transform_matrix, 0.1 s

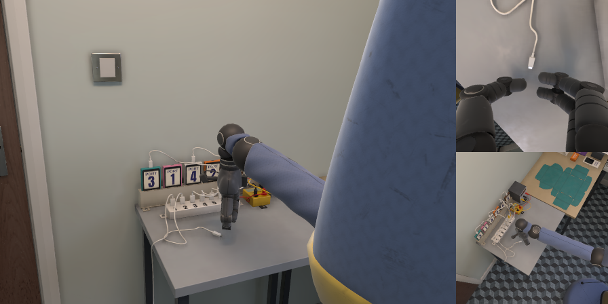R 766 -376 44, 0 0 -100, 65 -76 0, 18, tips 0 -21 159, 15 20 160, -15 20 160. Base. Camera 48 349 602, 67 -67 -31, -70 -72 4
matrix: 0.758 0.652 -0.002 0.766 0.652 -0.758 0.002 -0.376 0.000 -0.003 -1.000 0.044; gripper: 0.018; thumb: 0.000 -0.021 0.159; index: 0.015 0.020 0.160; middle: -0.015 0.020 0.160
base: 0.000 0.000 0.000

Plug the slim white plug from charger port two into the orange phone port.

matrix: 0.812 0.584 -0.002 0.789 0.584 -0.812 0.000 -0.359 -0.001 -0.001 -1.000 0.031; gripper: 0.019; middle: -0.015 0.019 0.160
